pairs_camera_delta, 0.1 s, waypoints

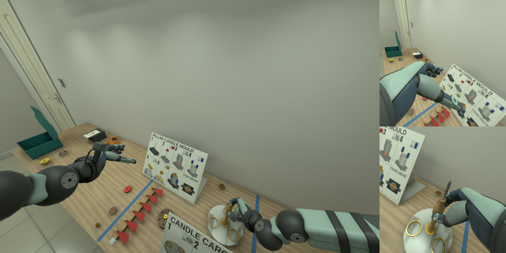R 174 362 552, -48 60 64, 43 -48 77, 19, tips 13 23 104, 21 55 106, 5 56 105, -9 36 47. L -218 95 439, 60 17 78, 70 37 -62, 81, tips 13 10 103, 18 -89 104, 3 -89 105, -11 -90 102. Base. Camera 747, 0 -86 -51

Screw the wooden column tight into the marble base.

R: position x=+2 y=+2 z=-2 rotation rx=-0.2 ry=-0.5 rz=-0.3 grip=+1 thumb thumb_x=+0 thumb_y=+0 thumb_z=+0 index index_x=+0 index_y=+1 index_z=+0 middle middle_x=+0 middle_y=+1 middle_z=+0 ring ring_x=+0 ring_y=-1 ring_z=+1 | L: position x=+1 y=+0 z=+0 rotation rx=+0.1 ry=+0.0 rz=+0.1 | base forward=+0 left=+0 turn_left=+0.0
